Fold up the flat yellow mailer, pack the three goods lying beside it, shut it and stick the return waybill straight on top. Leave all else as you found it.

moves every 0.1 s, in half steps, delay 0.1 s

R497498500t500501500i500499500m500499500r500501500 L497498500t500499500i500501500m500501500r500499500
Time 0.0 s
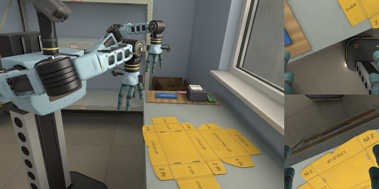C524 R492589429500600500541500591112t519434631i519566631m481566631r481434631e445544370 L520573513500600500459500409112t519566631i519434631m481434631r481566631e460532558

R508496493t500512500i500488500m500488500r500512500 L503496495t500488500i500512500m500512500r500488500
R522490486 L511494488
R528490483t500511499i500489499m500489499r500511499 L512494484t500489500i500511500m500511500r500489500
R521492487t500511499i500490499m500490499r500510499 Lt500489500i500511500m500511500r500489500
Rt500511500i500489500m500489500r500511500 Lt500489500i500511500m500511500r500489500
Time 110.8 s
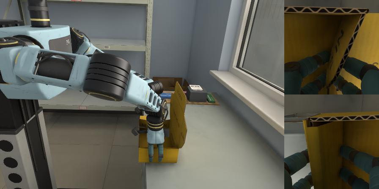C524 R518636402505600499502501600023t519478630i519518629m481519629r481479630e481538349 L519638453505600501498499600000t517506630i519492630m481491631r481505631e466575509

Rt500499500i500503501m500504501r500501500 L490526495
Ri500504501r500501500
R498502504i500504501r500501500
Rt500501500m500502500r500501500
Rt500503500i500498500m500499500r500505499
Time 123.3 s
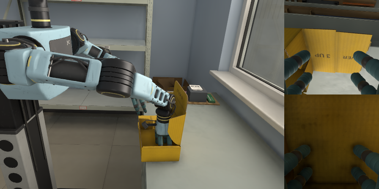C524 R527638419503600501492500600059t519463631i519538631m481538631r481462631e483544366 L502621476539592492497510599060t518538631i519462631m481462631r481538631e439565543

L442524519509498471500
R500528497t499500500 L473514508
hold
hold
hold
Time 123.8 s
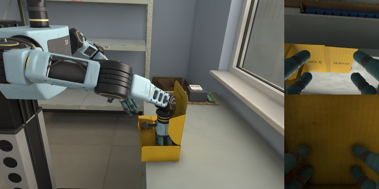C524 R527638419503600500493500600060t519461630i519537630m481538631r481462631e483546368 L492625480553584497497506600060t518538631i519462631m481462631r481538631e430562548

Rt499501501i500502501
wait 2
Rt499501502 L506498498
Ri500503502r500499500
hold
Rt499502501
hold
Rt498502501
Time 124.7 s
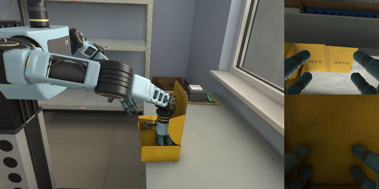C524 R527638419503600500493500600059t519461631i519537631m481538631r481462631e483546368 L493625480553585497497506600060t518538631i519462631m481462631r481538631e430562548

Ri500504502
L494522500502498487500
L483556502507494462500
Ri500504501 L470588502511492440500
L464604502513494430500
L470606497512496431500e455586449
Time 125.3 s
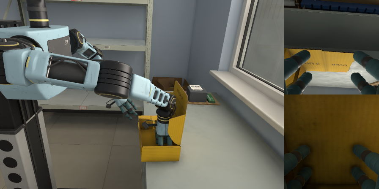C524 R527638419502600500493500600059t518462631i519537631m481538631r481462631e483546368 L491632481566575501495503600060t518538631i519462631m481462631r481538631e426566546

L486604491507498438500e470584438
Rt499502501 L509584489503500452500
Ri500505501 L536556493502502469500
L557528498501502483500
L569510503501500492500
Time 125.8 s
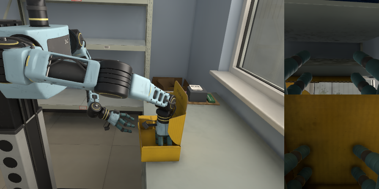C524 R527638419502600500493500600059t518462631i519538631m481538631r481462631e483546368 L490650480591542506493501600060t518538631i519462631m481462631r481538631e421582535

L565494504499500498500
L548476503499502508500
L534460502497506518500
L523448502494510524500
L521444497489516533500
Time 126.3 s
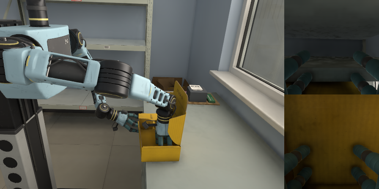C524 R527638419502600500493500600059t519462631i519538631m481538631r481462631e483546368 L501648481591542504495501600060t518538631i519462631m481462631r481538631e424582535

L524442495483524544500
Rt499501500i500504500 L526448488476534555500
L525456483473540561500
L520462477470544560500
Ri500504501 L515468471468544557500
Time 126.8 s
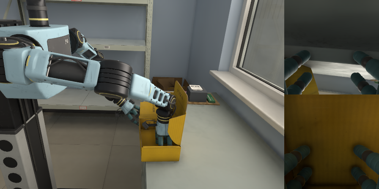C524 R527638419502600500493500600060t518462631i519538631m481538631r481462631e483546368 L504639480572567483511513599060t518538631i519462631m481462631r481538631e429566546

L512472468467544553500
L512474465467542553500m500499500
L515472466469540553500
Rt499501502 L518460469471540558500
Ri500504502 L519446470469536562500
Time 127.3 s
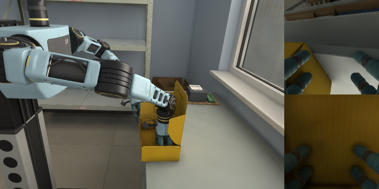C524 R527638419502600500493500600060t518462630i519538630m481538631r481462631e483546368 L506634474532581451529541587060t518538631i519462631m481463631r481538631e439555547

L524432463467522566500m500497500
Ri500504502 L530432452470506566500m500496500
Rt500501501 L534458436481486557500
L534490423494472542500m500493500e559514452
Ri500504501 L525524420516462515500m500491500
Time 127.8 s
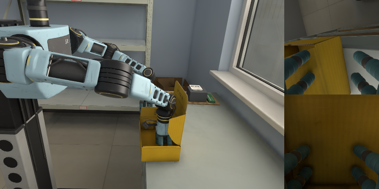C524 R527638419502600500493500600060t519462632i519538631m481538631r481462631e483546368 L510622466491573433514568572060t518538631i519462631m481467631r481538631e452558539

L513540427531460496500
L505534451529472488500m500494501
Lm500497501
Rt499501500 Lm500501501
Lm500504500
